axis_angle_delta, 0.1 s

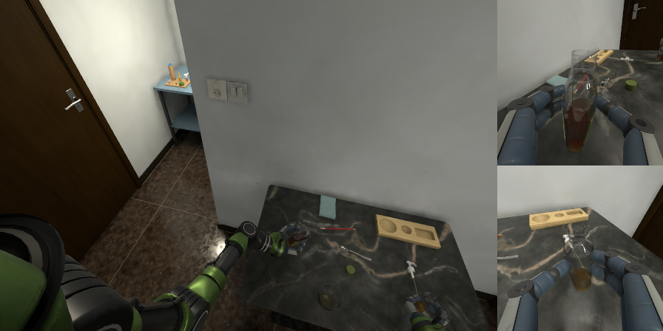R 450 -527 93, 82 -36 -43, -35 -93 11, 30, tips 0 -24 144, 12 24 147, -12 23 147. L 558 -70 134, 63 -74 -26, -78 -58 -24, 37, tips 0 27 144, 12 -27 147, -12 -27 147. Base. Camera 110 20 982, 66 19 -72, 27 -96 0

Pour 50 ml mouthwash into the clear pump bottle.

right position: 1.3 6.0 0.3; rotation: 0.04 0.32 0.95 12.1; gripper: 1.6; thumb: 0.0 3.3 -1.6; index: 0.0 -2.8 -1.1; middle: 0.0 -2.6 -1.1
left position: 4.7 0.0 0.2; rotation: 0.37 -0.49 0.79 11.4; gripper: 2.2; thumb: 0.0 -3.2 -1.4; index: 0.0 2.8 -1.1; middle: 0.0 2.8 -1.1
base: 0.0 0.0 0.0
